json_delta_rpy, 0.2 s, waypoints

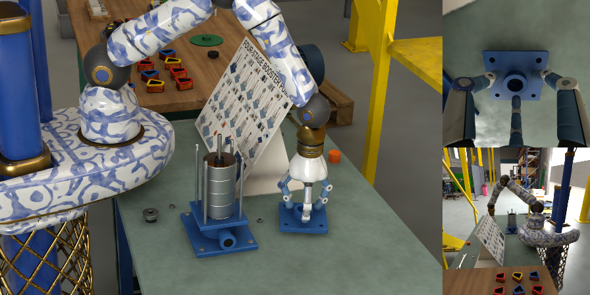R 394 -340 36, 0 1 -100, 46 -89 -1, 58, tips 0 -37 147, 32 18 146, -32 18 146. Base. Camera -505 -1480 958, 45 76 -47, 87 -50 2

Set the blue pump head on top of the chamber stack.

{"arm": {"position": {"x": -0.2, "y": 0.1, "z": -4.3}, "rotation": {"roll": -0.1, "pitch": -0.1, "yaw": 0.1}, "thumb": {"thumb_x": 0.0, "thumb_y": -0.1, "thumb_z": 0.0}, "index": {"index_x": -0.4, "index_y": -0.5, "index_z": -0.1}, "middle": {"middle_x": -0.1, "middle_y": 0.0, "middle_z": -0.1}}, "base": {"forward": -0.1, "left": 0.1, "turn_left": 0.0}}
